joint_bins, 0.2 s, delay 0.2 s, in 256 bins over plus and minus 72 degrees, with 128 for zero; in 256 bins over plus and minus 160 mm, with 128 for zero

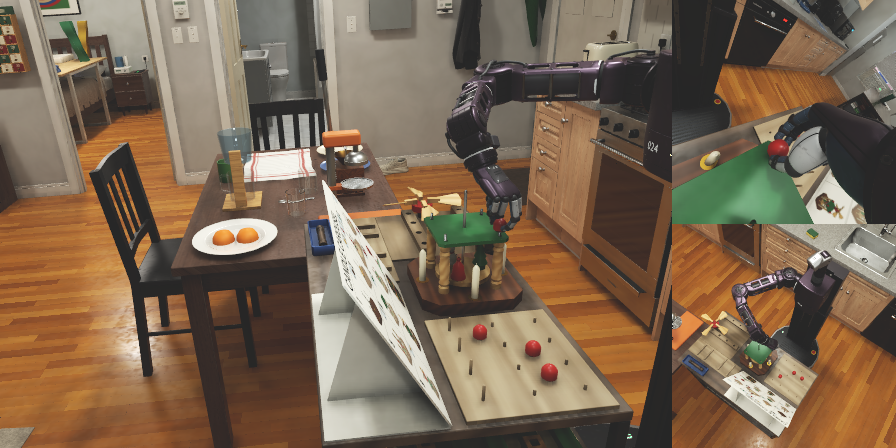R joints 88 36 -97 102 117 -64 -63, 413 -30 173, 3 -4 -100, -50 86 -5, 18, tips 13 23 104, 20 54 105, 5 54 105, -8 36 47, -18 35 43. Torso joints 756. Base. Camera 792 913 617, -5 -91 -40, -100 8 -5

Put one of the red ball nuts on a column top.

127 128 128 127 127 129 127 11 128 128 128 128 128 128 128 128 128 128 128 128 128 128 128 128 128 128 128
